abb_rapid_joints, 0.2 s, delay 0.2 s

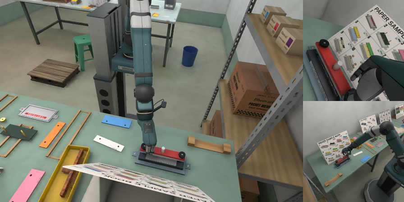R joints 68 36 106 1 -1, 295 -542 89, -1 0 -100, 38 -92 0, 22, tips 14 19 125, 15 68 125, 6 43 74. Torso joints 667. Base. Camera 353 -946 740, -12 72 -68, 97 22 7
MoveAbsJ [68.0,35.9,105.8,1.5,-0.7], vmax, fine, tool0;
g_MoveTo 22.0;
Set_thumb [14.0,18.6,125.3];
Set_index [15.1,67.7,125.4];
Set_middle [6.1,43.5,74.4];
Set_torso [666.9];
Set_base [0.0,0.0,0.0];

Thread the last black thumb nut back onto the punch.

MoveAbsJ [70.5,32.4,112.4,-1.7,-0.4], vmax, fine, tool0;
g_MoveTo 14.4;
Set_thumb [16.7,26.7,124.4];
Set_index [14.9,67.2,125.6];
Set_middle [6.0,43.5,74.1];
Set_base [0.3,0.0,0.1];
